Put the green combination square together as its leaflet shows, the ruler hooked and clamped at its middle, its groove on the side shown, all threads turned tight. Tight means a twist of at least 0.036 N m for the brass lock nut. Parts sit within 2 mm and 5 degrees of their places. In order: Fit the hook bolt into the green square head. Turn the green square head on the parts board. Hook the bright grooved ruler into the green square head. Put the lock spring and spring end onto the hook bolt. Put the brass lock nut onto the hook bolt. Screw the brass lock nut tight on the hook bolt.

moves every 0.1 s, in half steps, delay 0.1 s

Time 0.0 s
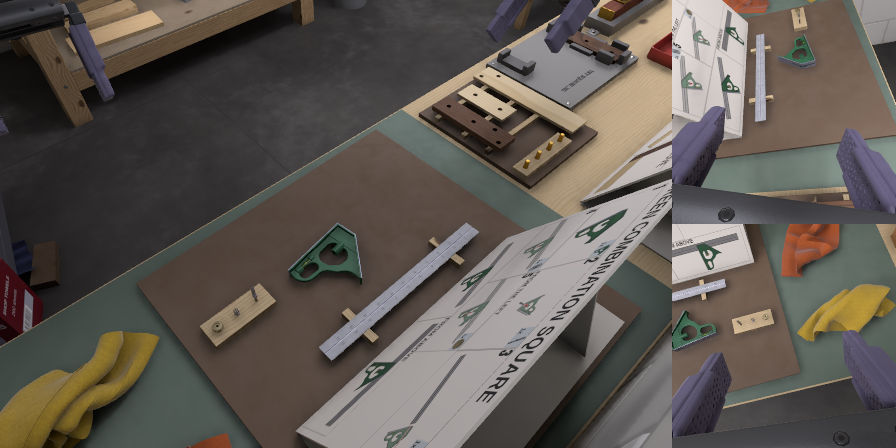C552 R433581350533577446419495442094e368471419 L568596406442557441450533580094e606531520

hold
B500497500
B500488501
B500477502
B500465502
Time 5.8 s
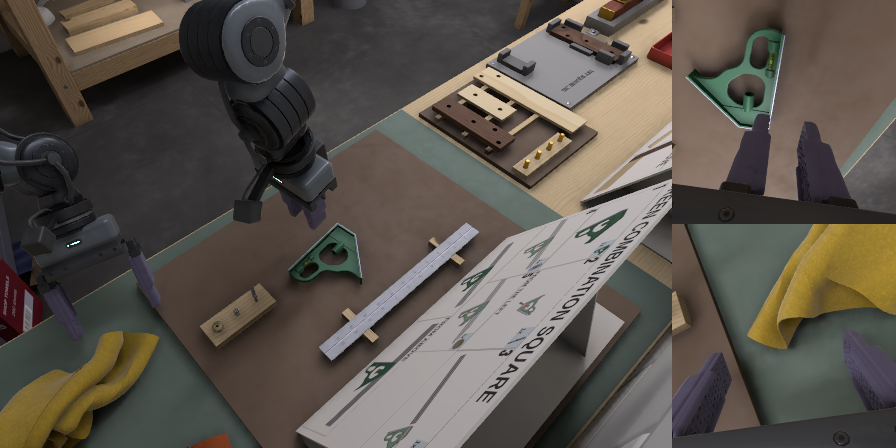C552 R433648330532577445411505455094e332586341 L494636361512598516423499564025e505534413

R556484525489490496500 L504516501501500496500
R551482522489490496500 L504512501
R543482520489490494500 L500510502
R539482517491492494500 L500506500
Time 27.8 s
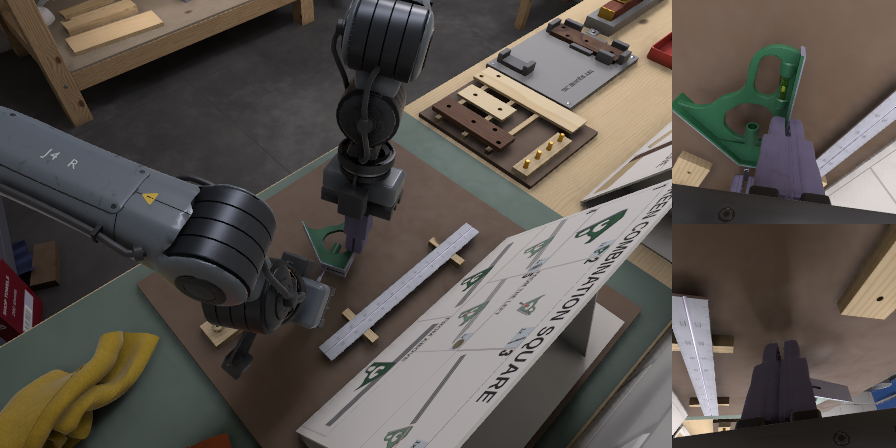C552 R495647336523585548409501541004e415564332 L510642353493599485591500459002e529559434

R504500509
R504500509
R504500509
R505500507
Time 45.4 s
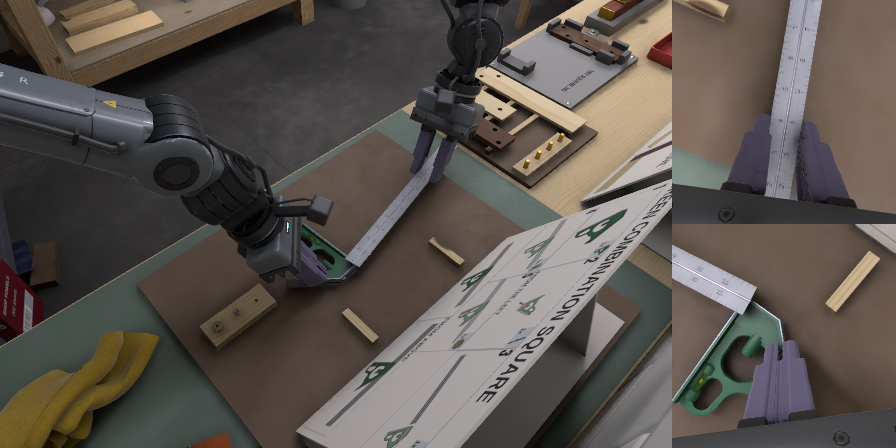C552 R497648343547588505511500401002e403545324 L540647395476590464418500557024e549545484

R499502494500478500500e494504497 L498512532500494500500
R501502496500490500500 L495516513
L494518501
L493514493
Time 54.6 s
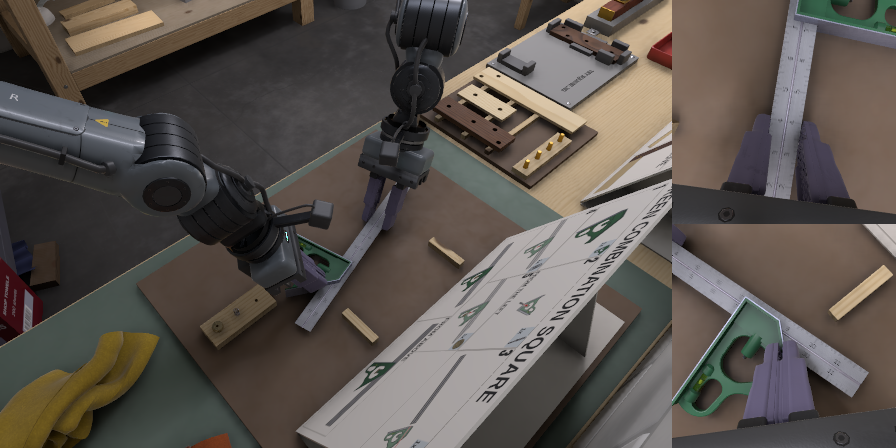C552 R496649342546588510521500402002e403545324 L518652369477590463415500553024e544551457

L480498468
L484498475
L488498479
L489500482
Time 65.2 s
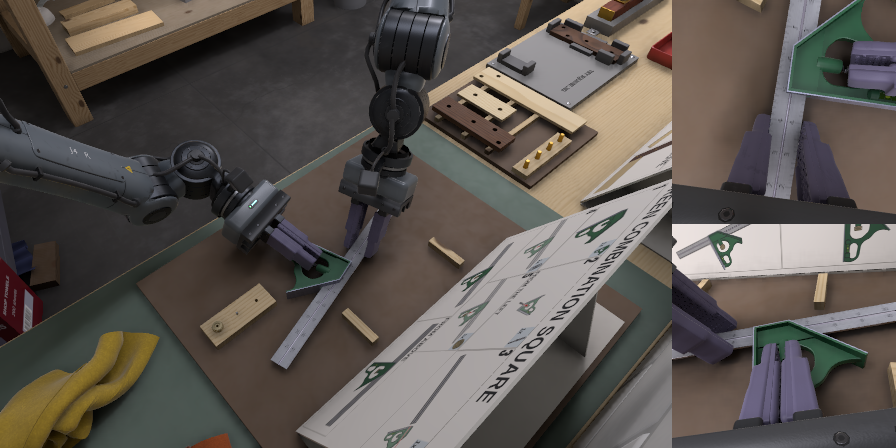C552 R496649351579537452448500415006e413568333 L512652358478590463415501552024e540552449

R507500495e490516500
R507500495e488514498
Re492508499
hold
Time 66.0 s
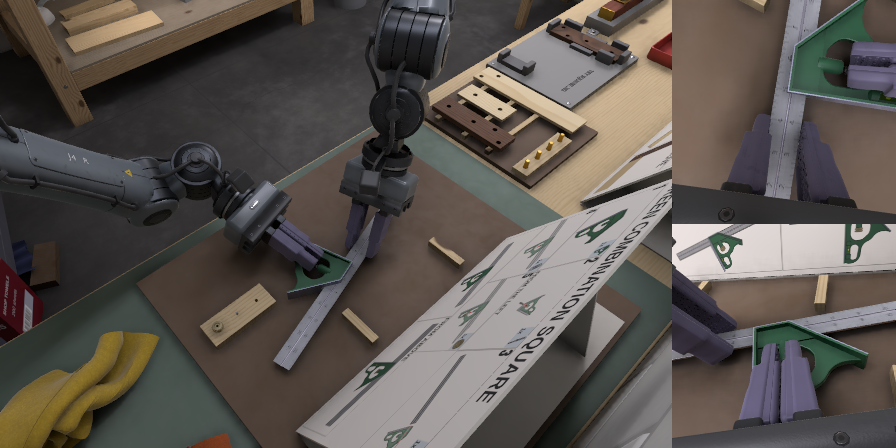C552 R496649351578539452448500415006e409571331 L512652358478590463415501552024e540552449

R493500505513500519500
R495498505514498521500
R498496502514498521500
R496498499513500519500
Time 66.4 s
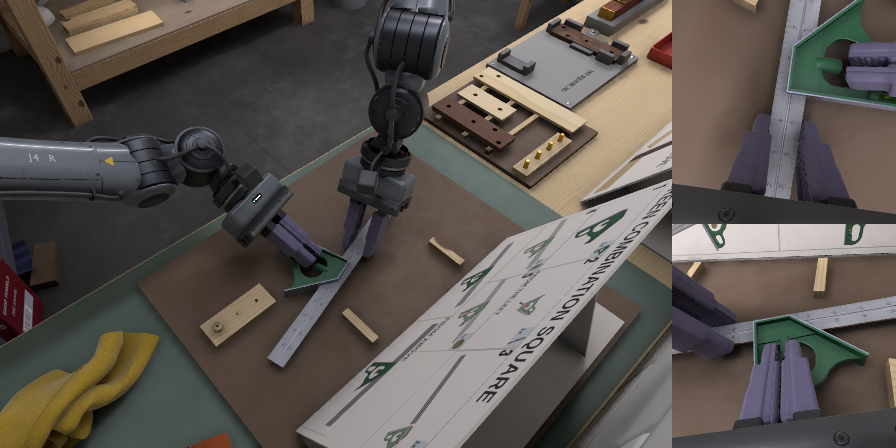C552 R495649352571555456448500415006e393576327 L511652359477590463415500553024e540552449

R496498499508500512500
hold
hold
hold
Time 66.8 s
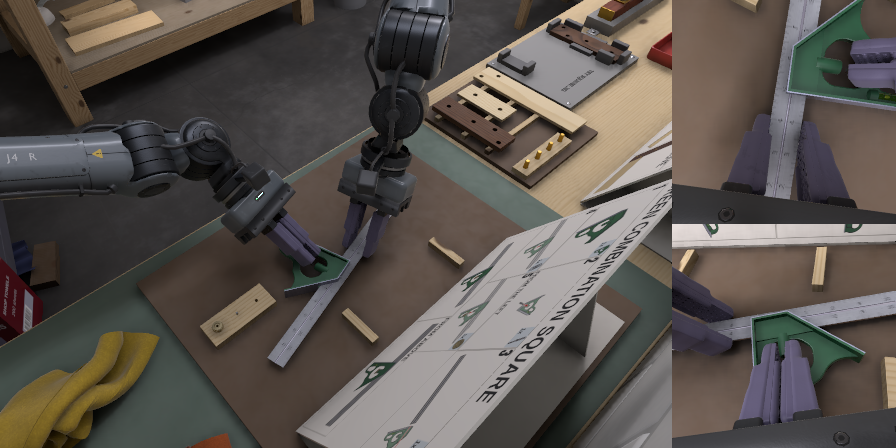C552 R494648352568560458448500415006e388579327 L511652359477590463415500553024e540552449

R498500498500498502500
R496500497500496500500
R498502500498496498500
R500502500
R502500498498500498500
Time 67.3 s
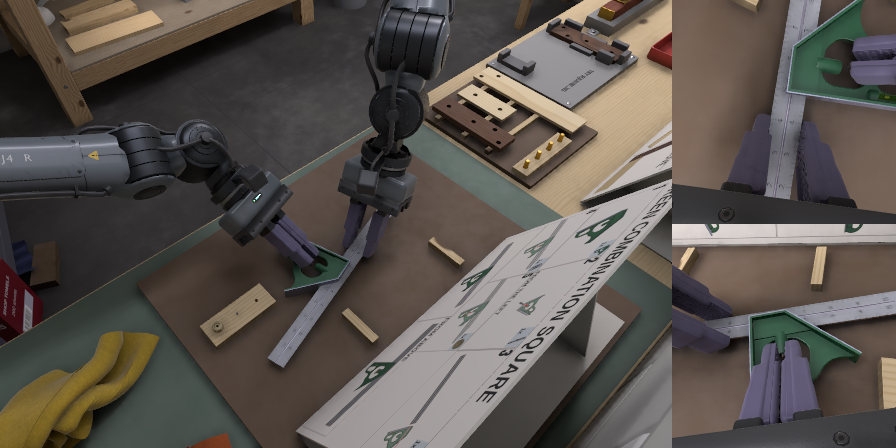C552 R494649351570559460450500414006e388578327 L511652359477590463415500553024e540552449

hold
R502500500497500495500
R502500500494500491500
R502502500492500486500
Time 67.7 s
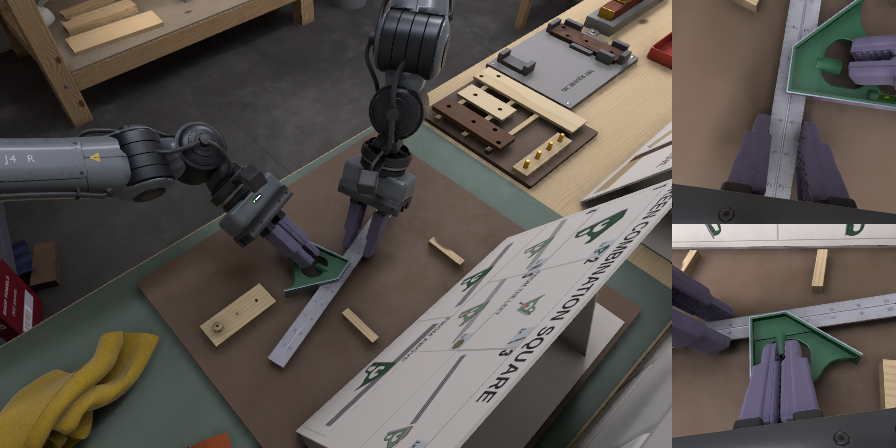C552 R494649351571556458450500414006e391576327 L511652359477590463415500553024e540552449

R502500498491500484500e533496506
R503500496491500484500
R502500498490500486500e526512513
R504498499492500488500
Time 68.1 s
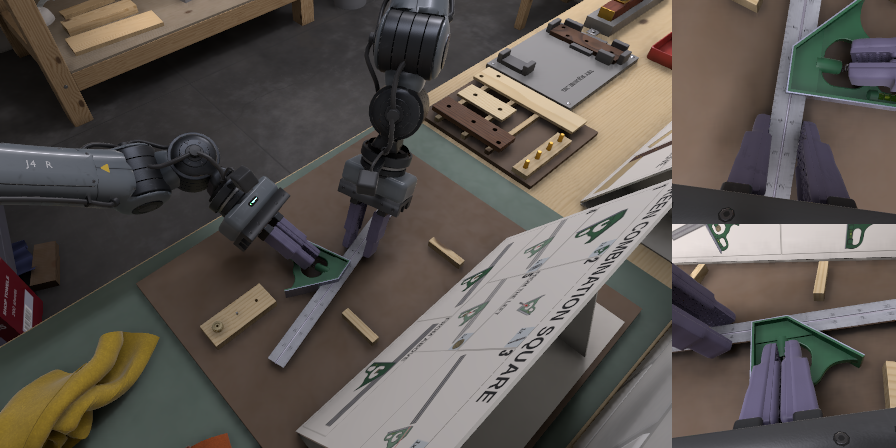C552 R494649351577545456450500413006e397576329 L511652359477590463415500553024e540552449

R502500498494500489500e514520513
R503500496496500491500
R503500496497502495500e499518508
R505500497496500497500e493520507
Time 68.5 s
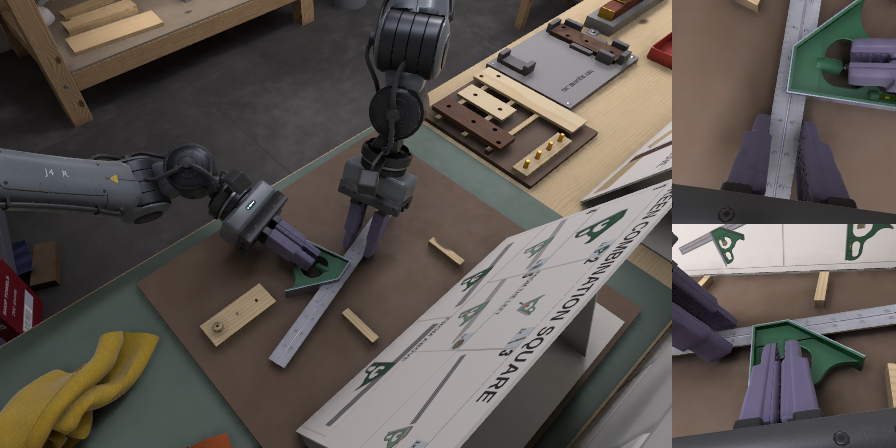C552 R495649351580538454450500413006e399580331 L512652359477590463415500553024e540552449

R505500497498500498500e491516504
R505500497e491514504
Re491512504
R505500497
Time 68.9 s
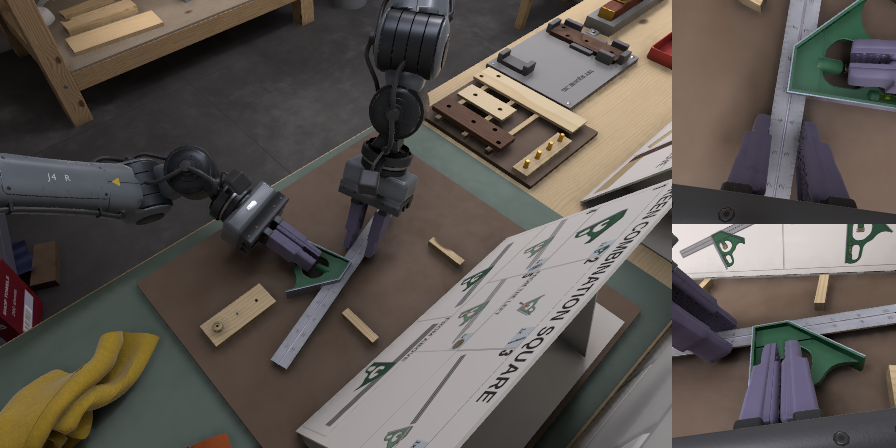C552 R495649351580537453450500414006e397583331 L512652358478590463415500552024e540552449

hold
hold
hold
R498500500505500507500e478504496
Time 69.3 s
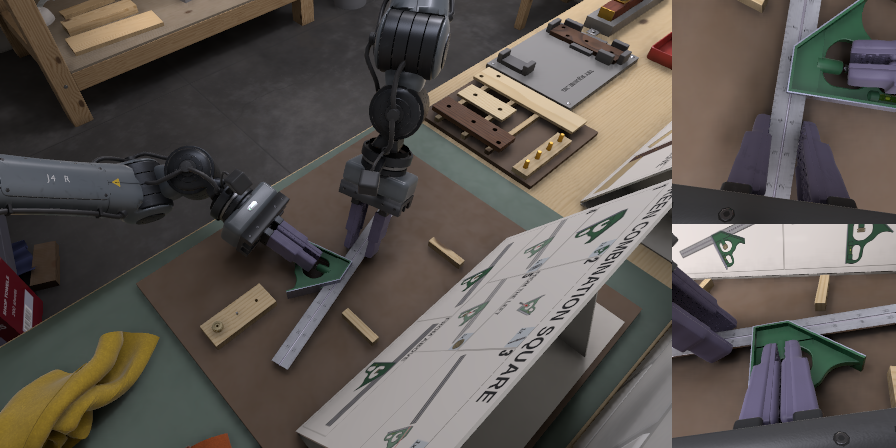C552 R495649351580537453450500414006e396583332 L512652358478590463415501552024e540552449

R493500505510500514500e457506490
R491500504513500519500
R493498505512500523500
R495498503512498523500
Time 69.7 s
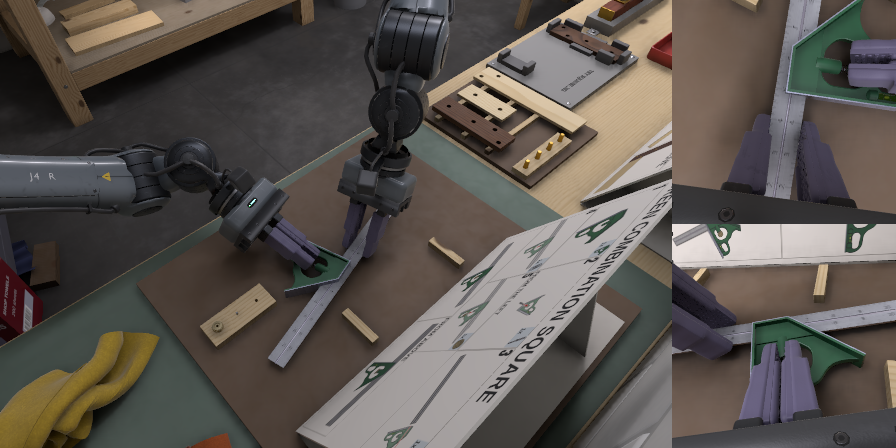C552 R494649351575549456449500414006e388583329 L511652359477590463415500553024e540552449

R496498501513498519500
R496498499508500512500
hold
hold
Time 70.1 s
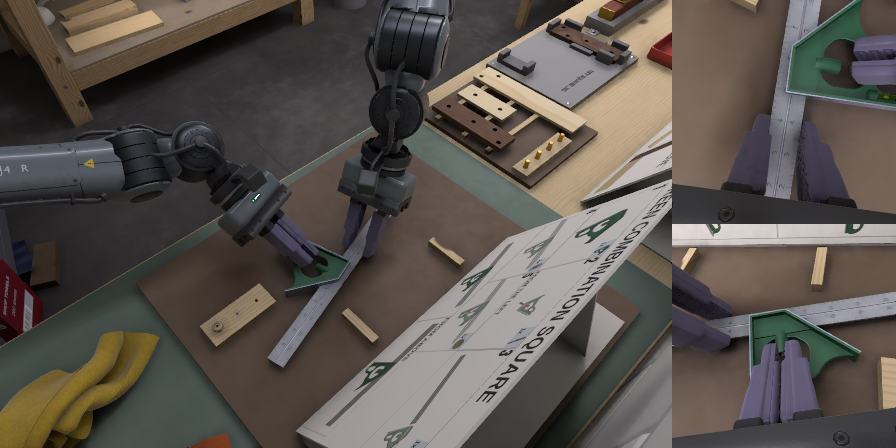C552 R493648351569560460450500414006e382585329 L511652359477590463415500553024e540552449

hold
R504500501
R506500501
hold
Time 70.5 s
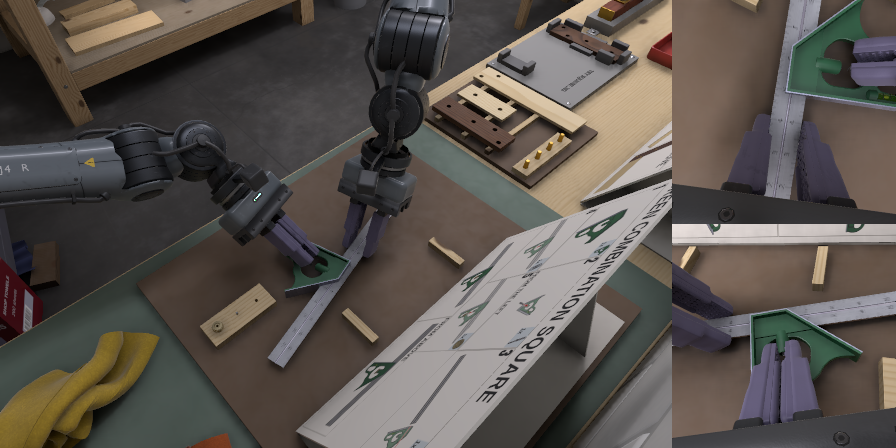C552 R494648352569560460450500414006e383586329 L511652359477590463415500553024e540552449

R502502498498500498500
hold
R502500500498500498500
R502500500497500493500
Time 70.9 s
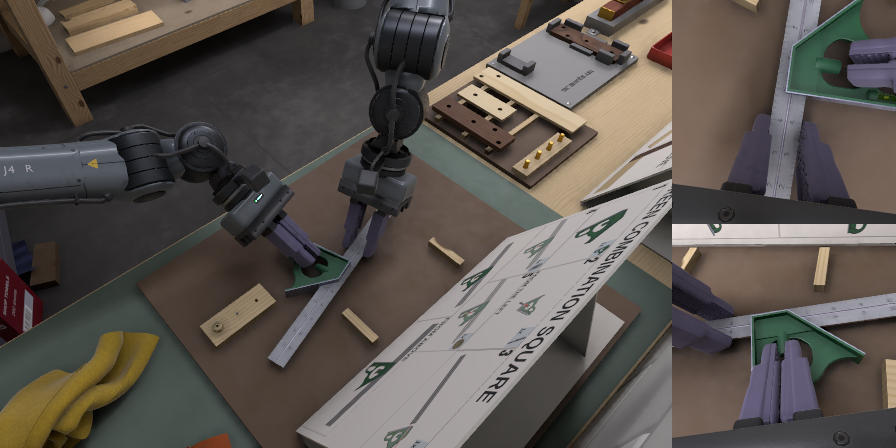C552 R495649352570559459450500414006e384585329 L511652359477590463415500553024e540552449

R502500500494500491500
R502500500492500486500
R502500498491500484500
R503500496491502484500
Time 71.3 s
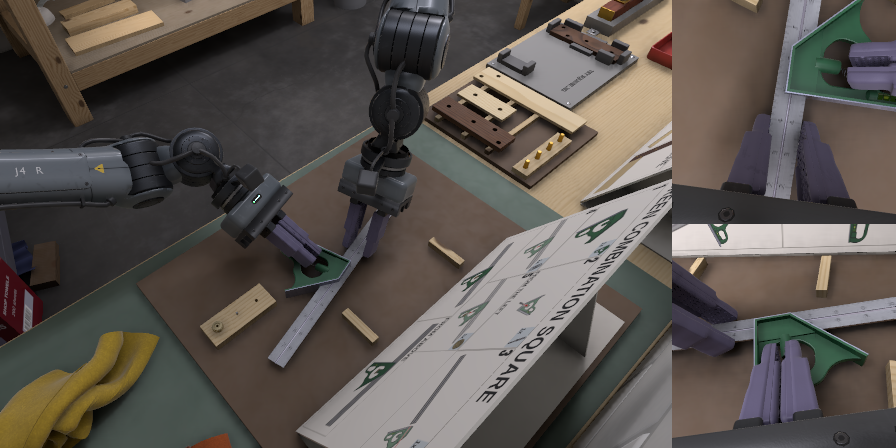C552 R495649352575550457450500413006e389583329 L511652359477590463415500553024e540552449

R503500496492502486500
R503500496492500488500
R502500498492500490500e514514511
R504500499495500493500
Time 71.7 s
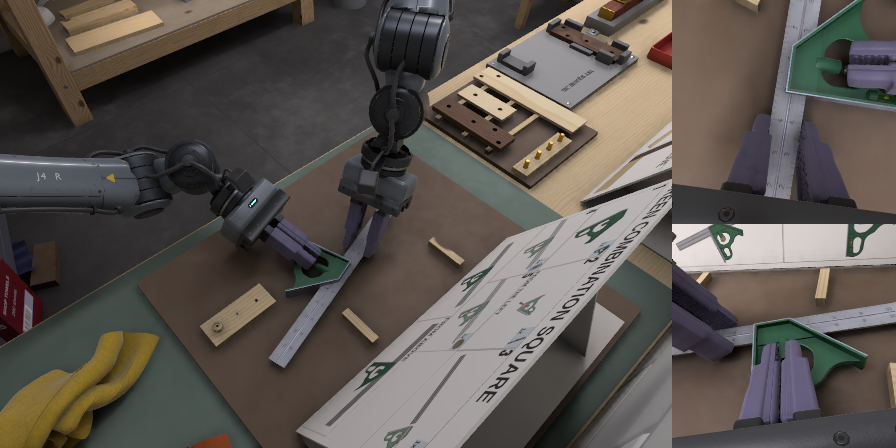C552 R495649351579540454450500414006e394584331 L512652358477590463415500553024e540552449

R505500497497500493500e498516510
Re497514508
R505500497498500498500 L496500501
R505500495
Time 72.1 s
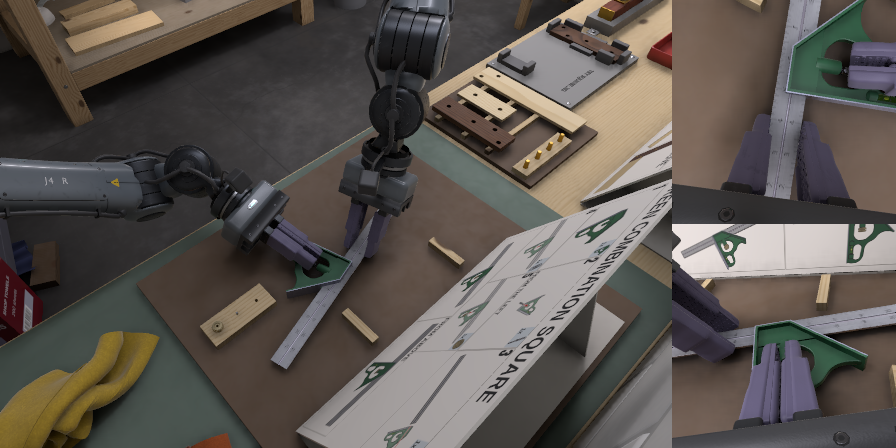C552 R496649351580537453450500414006e393587332 L512652358478590463415500552024e540552449

R507500495
hold
hold
hold
R498500502505500507500
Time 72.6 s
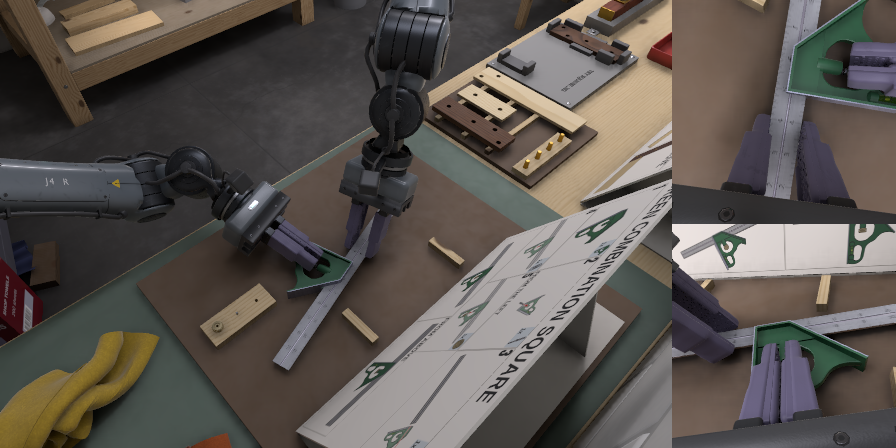C552 R496649351580537453450500414006e394587332 L512652358478590462414501552024e540552449

R493500505510500514500
R493500503510500520500
R495500503514500523500
R495498503514500521500
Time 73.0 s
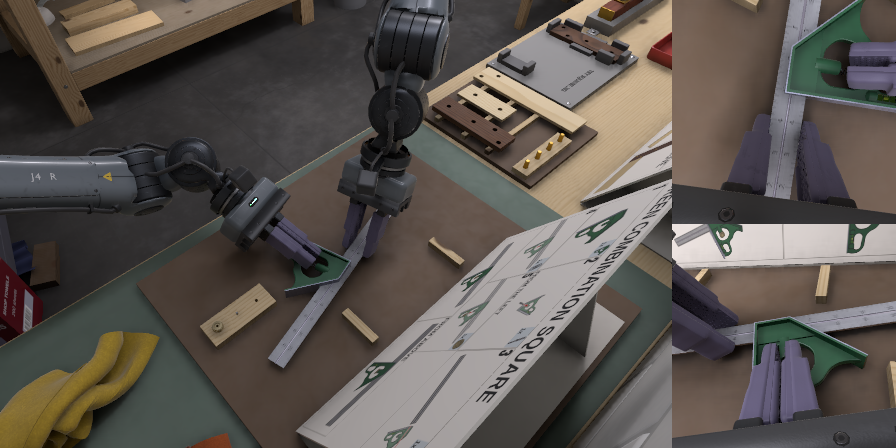C552 R495649351576547455450500414006e390585330 L511652359477590463415500553024e540552449

R493498503513500519500
R496498499506500511500
hold
R500500500
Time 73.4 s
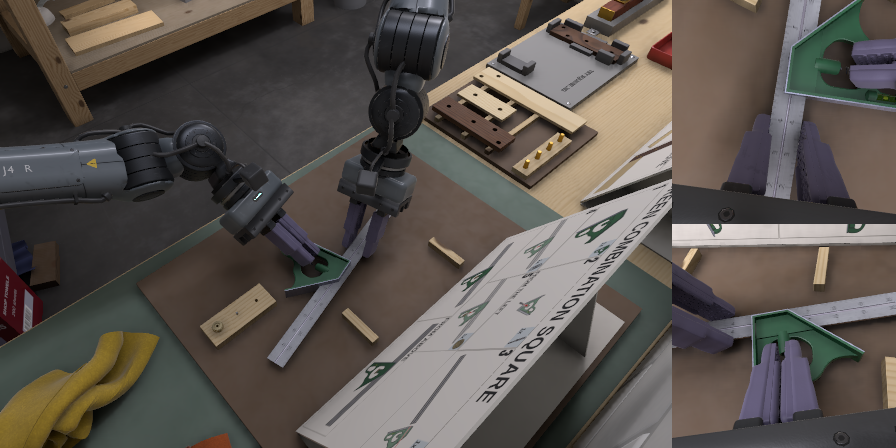C552 R494648352569559459449500414006e383586330 L511652359477590463415500553024e540552449

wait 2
R502500500
R502502498
R502502498
R500502498498500498500
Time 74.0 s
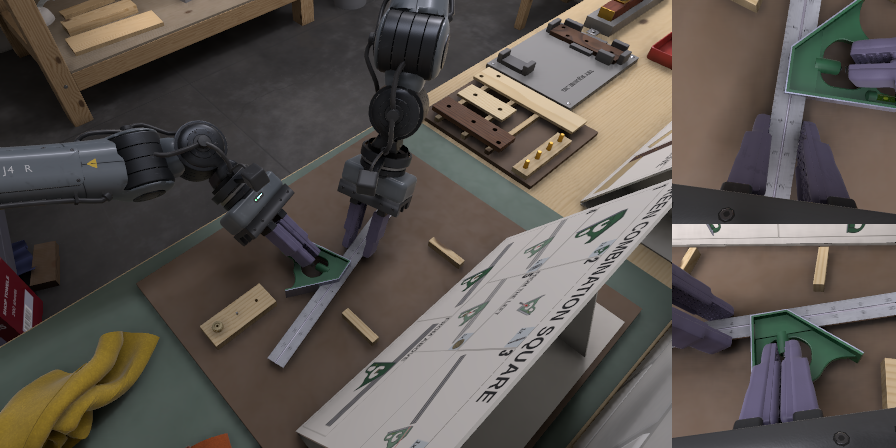C552 R494649352569560459449500414006e383586330 L511652359477590463415500553024e540552449

hold
R502500500
R504500501497500495500
R502500500494500491500
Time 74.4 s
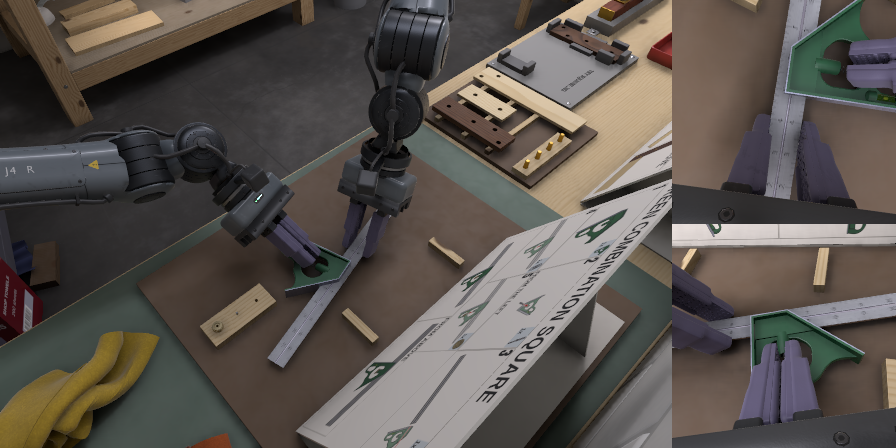C552 R495649352571557458449500414006e384585330 L511652359477590463415500553024e540552449

R502500498492500486500
R502500498491500484500
R503502496491500484500
R503500496492500486500
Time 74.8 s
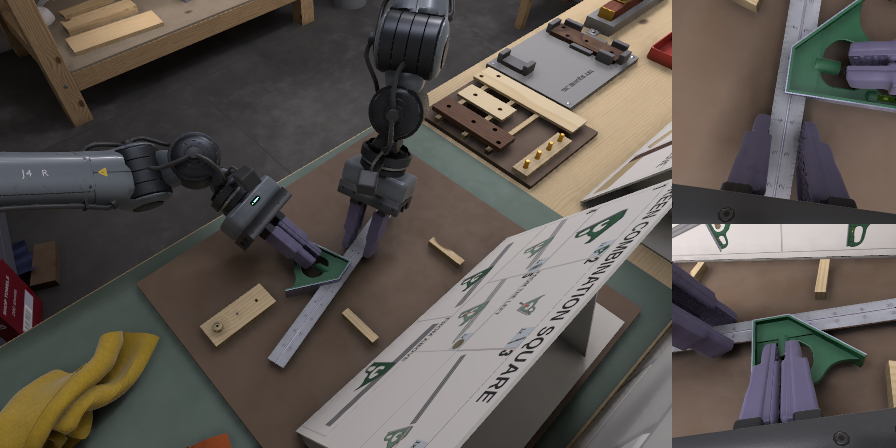C552 R495649351576548456450500414006e389584330 L511652359477590463415500553024e540552449

R502500498492502488500
R502500498494502491500
R505500497495500493500e504518511
R505500497497500495500
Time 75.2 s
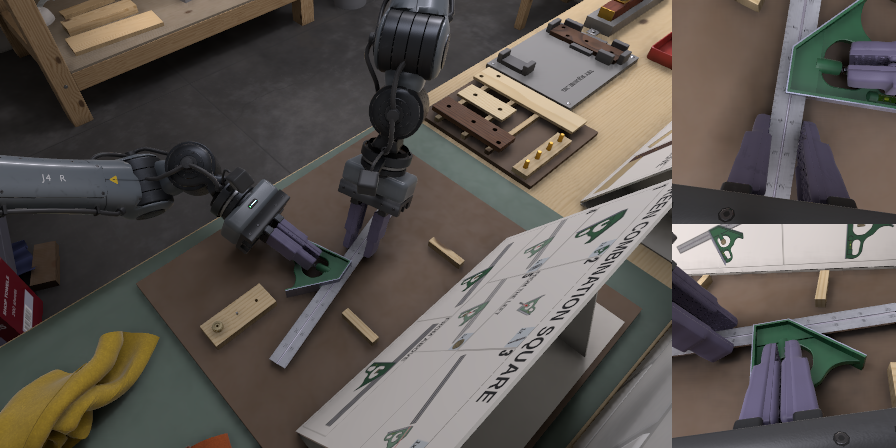C552 R495649351579539453449500414006e394585331 L512652359477590463415500553024e540552449

R505500497497500495500
R505500497
R505500495
R507500495
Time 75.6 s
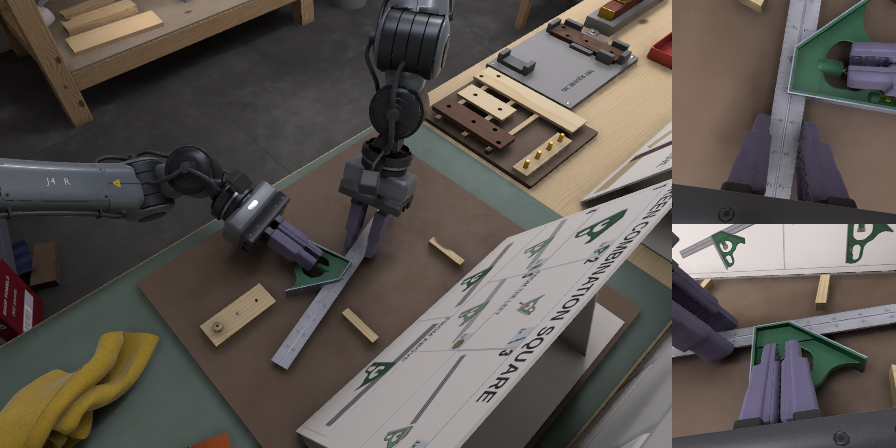C552 R496649351580537453449500414006e394587333 L512652358478590463415501552024e540552449

hold
R505500497
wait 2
R498500502505500507500
R493500505510500514500
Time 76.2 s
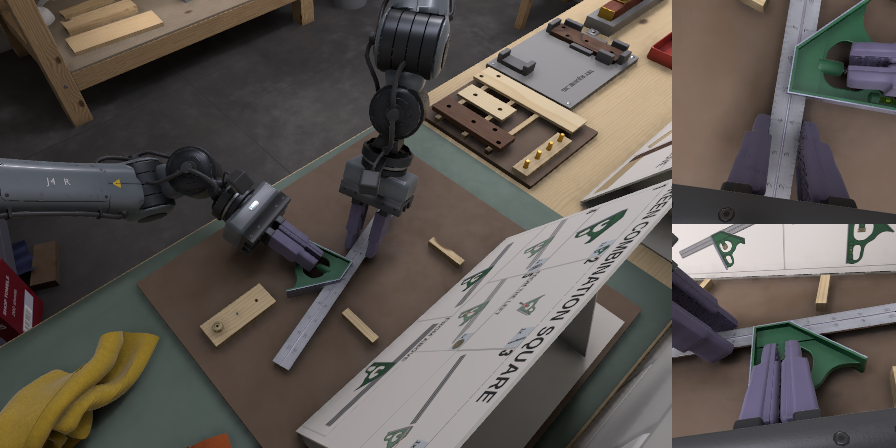C552 R496649351580538453449500414006e393586332 L512652358478590462415501552024e540552449

R493500503513500519500
R495500503514500523500
R495498503514500523500
R495498503513500519500
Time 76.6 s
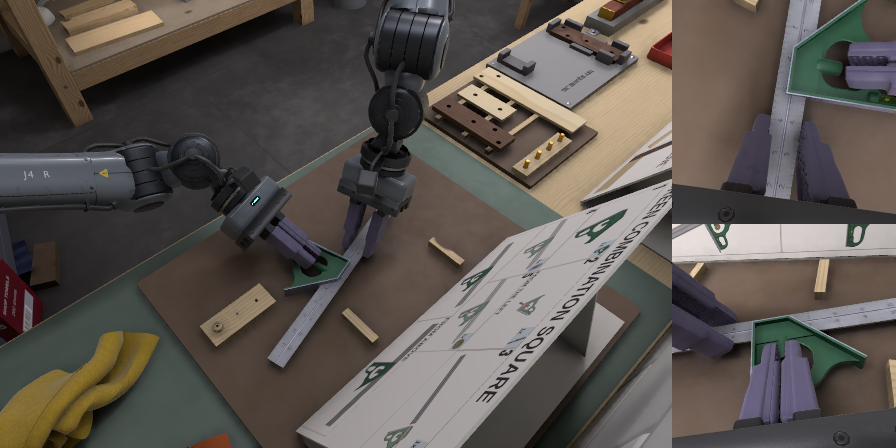C552 R495649352573553457449500414006e385585330 L511652359477590463415500553024e540552449

R496498499506500511500
hold
hold
hold
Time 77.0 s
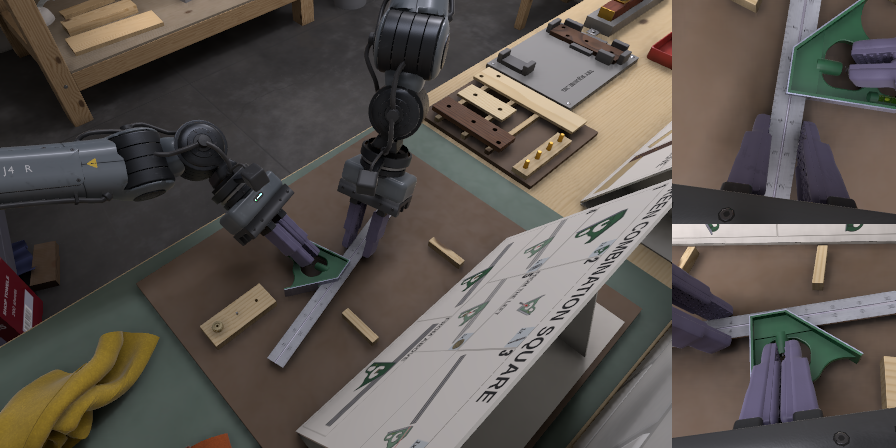C552 R494649352569560459449500414006e383587330 L511652359477590463415500553024e540552449

R500498500
R502496500
R502498500
R500500500498500498500
R500502500
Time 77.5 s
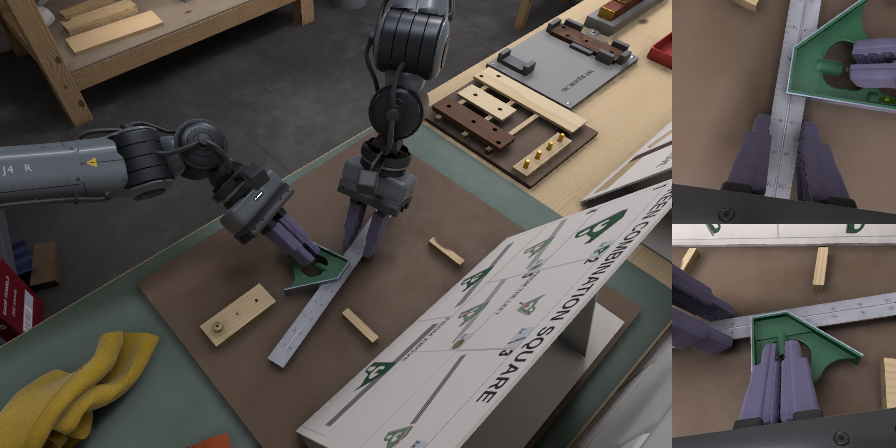C552 R494648352569560459449500414006e383587330 L511652359477590463415500553024e540552449

R502500500498500498500
R502502500497500493500
R502500498494500489500
R502500498492500486500
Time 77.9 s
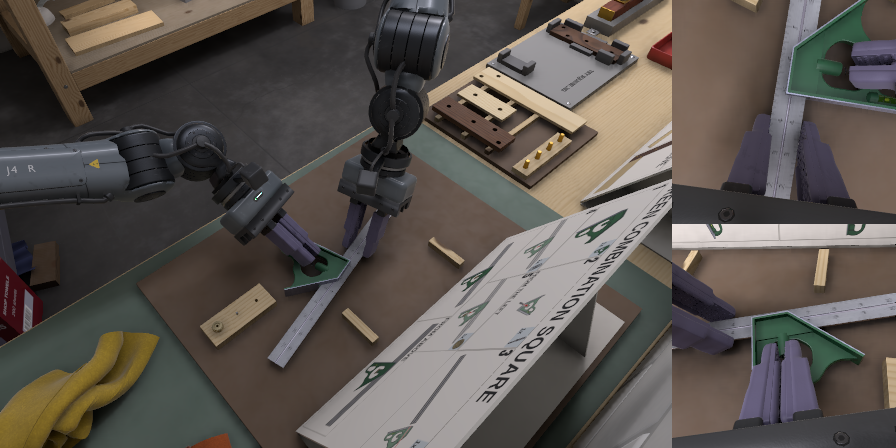C552 R494649352571556458449500414006e385585329 L511652359477590463415500553024e540552449

R502500498490502486500
R502500498490502486500
R502500498490500486500
R503500496492500488500
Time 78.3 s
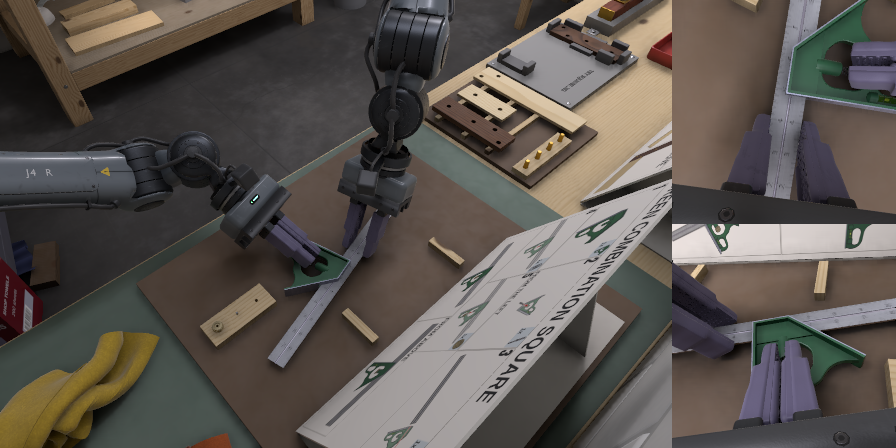C552 R495649352577545454449500414006e392584330 L511652359477590463415500553024e540552449

R503500496494500491500e510516512
R504500499495500493500
R502500498497500493500e496520509
R505500497
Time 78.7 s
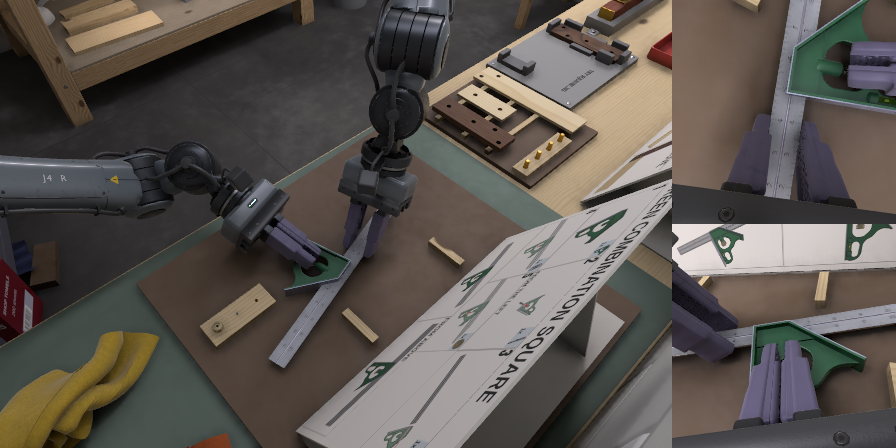C552 R495649351579539453449500414006e394586332 L511652359477590463415500553024e540552449

R505500497498500498500
hold
R505500497
hold
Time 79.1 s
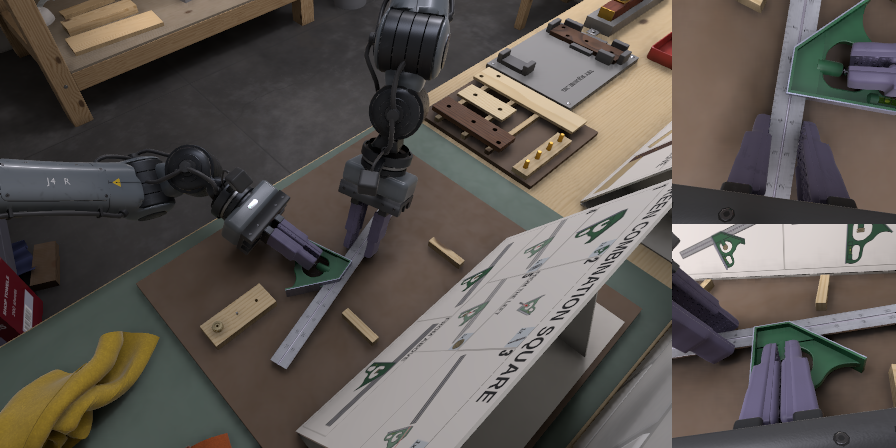C552 R496649351580537453449500414006e393588333 L512652358478590463415501552024e540552449

hold
R498498500505500507500
R493498505510500514500
R493500505513500519500
R495500505514500523500
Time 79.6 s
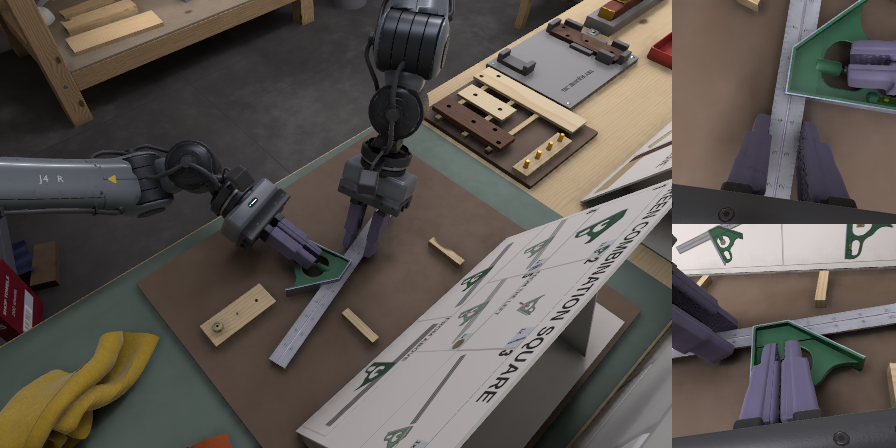C552 R495649352577544454449500414006e389586331 L511652359477590463415500553024e540552449

R495498503514500523500
R496496501513500519500
R496498499506500511500
hold
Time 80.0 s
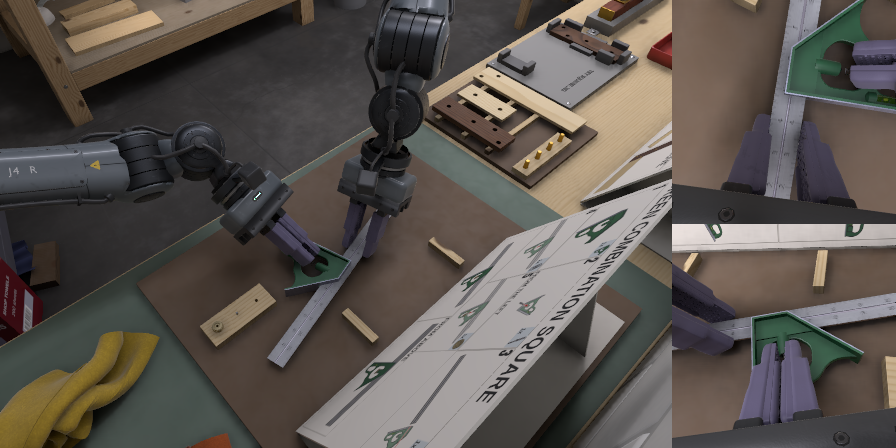C552 R494648352569559458448500414006e382588330 L511652359477590463415500553024e540552449

hold
hold
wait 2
R502502498
R503502496
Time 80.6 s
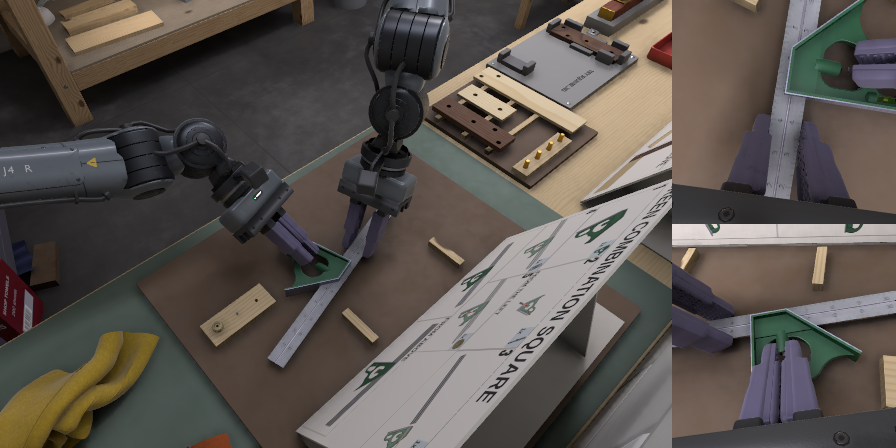C552 R494648352569560459449500414006e382588330 L511652359477590463415500553024e540552449

R503502496
R500502498498500498500
hold
R502500500
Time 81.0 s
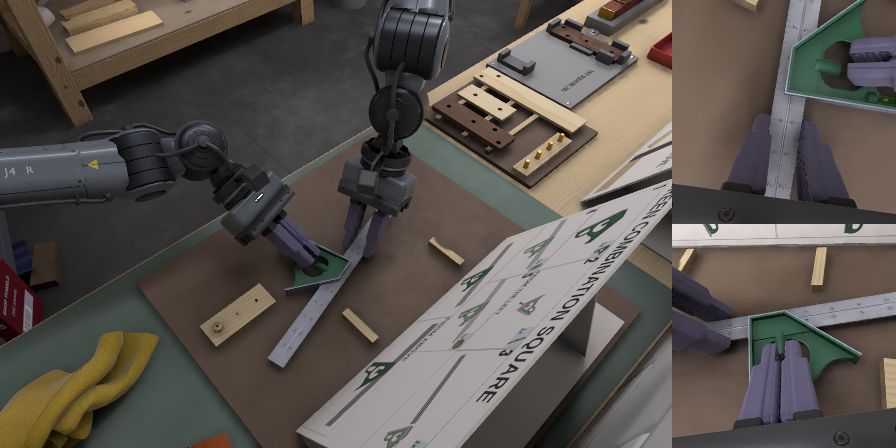C552 R494649351569559458449500414006e383587330 L511652359477590463415500553024e540552449

R502500500497500495500
R502500500494500489500
R502500498492500486500
R503500496490500486500
